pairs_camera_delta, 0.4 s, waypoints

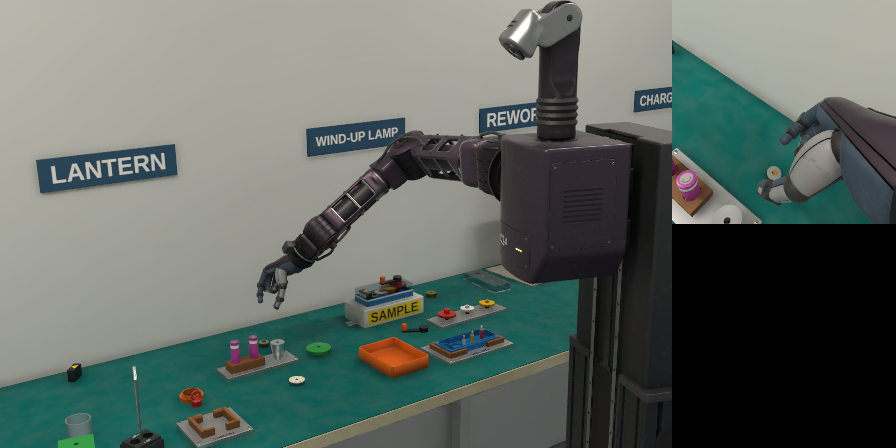R -151 172 1798, -24 97 -2, -69 -16 71, 28, tips 13 11 105, 13 66 105, 5 37 63, -9 34 55, -18 33 50. Base. Camera 737, -3 -97 -25

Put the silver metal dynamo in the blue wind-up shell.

position x=+9 y=+55 z=+59 rotation rx=-1.4 ry=-3.1 rz=+0.5 grip=-4 thumb thumb_x=+0 thumb_y=+3 thumb_z=+0 index index_x=+0 index_y=-3 index_z=+0 middle middle_x=+0 middle_y=+0 middle_z=+0 ring ring_x=+0 ring_y=+0 ring_z=-1 little little_x=+0 little_y=+0 little_z=+0 | base forward=+1 left=+0 turn_left=+0.0
